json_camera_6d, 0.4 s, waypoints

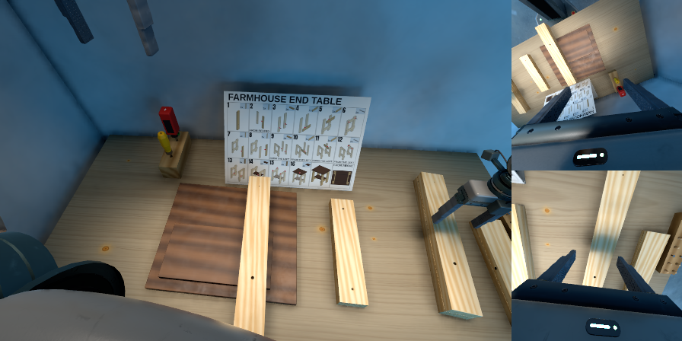R 581 146 723, -1 61 80, 99 10 -7, 100. L -244 -229 437, 0 60 80, -95 -25 20, 128. Base. Head 19 53. Camera 802, 0 -60 -80
{"right": {"position": [0.581, 0.146, 0.723], "rotation": [0.126, -0.789, 0.601, 0.992, 0.105, -0.070], "gripper": 0.100}, "left": {"position": [-0.244, -0.229, 0.437], "rotation": [-0.321, 0.758, -0.568, -0.947, -0.254, 0.196], "gripper": 0.128}, "base": [0.000, 0.000, 0.000], "head": [0.328, 0.923]}

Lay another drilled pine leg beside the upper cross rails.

{"right": {"position": [0.598, 0.145, 0.725], "rotation": [0.216, -0.779, 0.589, 0.976, 0.171, -0.133], "gripper": 0.100}, "left": {"position": [-0.244, -0.229, 0.437], "rotation": [-0.321, 0.757, -0.570, -0.947, -0.256, 0.193], "gripper": 0.128}, "base": [0.000, -0.001, 0.000], "head": [0.328, 0.923]}
